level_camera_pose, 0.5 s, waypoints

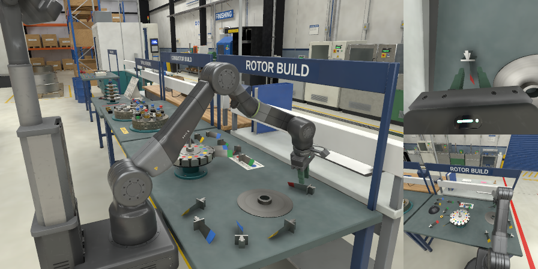R 394 525 1077, 17 97 18, -64 25 -72, 30. Base. Camera 593, -1 29 96, 100 3 0
R599631519517597518436525428030 B500500500

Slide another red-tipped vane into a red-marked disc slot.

R601643522517597518435525428030
